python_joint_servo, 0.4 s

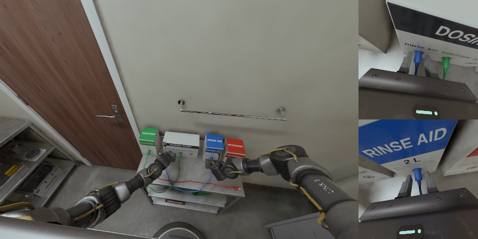R joints 59 19 -125 78 -7 -53 -50, 569 -171 70, 67 -1 -74, -2 -100 0, 32. L joints 19 11 -49 71 15 -46 -143, 591 129 71, 67 -2 -74, -3 -100 0, 32. Torso joints 900. Base. Camera 132 9 879, 71 8 -70, 11 -99 0
right.servo_j([1.037, 0.333, -2.188, 1.359, -0.119, -0.924, -0.880])
right.gripper.move(0.032)
left.servo_j([0.330, 0.185, -0.864, 1.241, 0.259, -0.805, -2.490])
left.gripper.move(0.032)
torso.move(0.900)
base.move(0.000, 0.000, 0.000)

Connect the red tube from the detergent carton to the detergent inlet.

right.servo_j([0.974, 0.459, -1.862, 1.617, -0.508, -1.159, -0.716])
left.servo_j([0.298, 0.252, -0.908, 1.535, 0.433, -1.151, -2.508])
